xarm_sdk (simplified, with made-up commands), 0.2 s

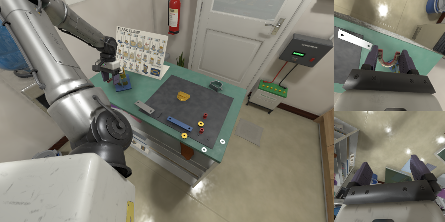R 479 -336 299, 0 0 -100, 0 -100 0, 94. L -59 672 208, -15 -26 -96, -87 49 0, 52. Base. Head 83 53. Camera 169 74 676, 7 60 -80, 99 -12 0
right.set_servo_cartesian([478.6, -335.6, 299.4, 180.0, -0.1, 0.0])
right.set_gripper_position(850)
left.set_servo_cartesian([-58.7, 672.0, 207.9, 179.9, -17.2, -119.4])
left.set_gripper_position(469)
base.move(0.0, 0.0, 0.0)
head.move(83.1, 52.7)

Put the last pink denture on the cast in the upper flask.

right.set_servo_cartesian([478.8, -335.5, 299.3, 180.0, 0.0, 0.0])
left.set_servo_cartesian([-84.0, 689.5, 214.9, 179.9, -17.2, -98.9])
left.set_gripper_position(416)
base.move(-0.2, 0.1, 0.0)
head.move(83.0, 52.7)
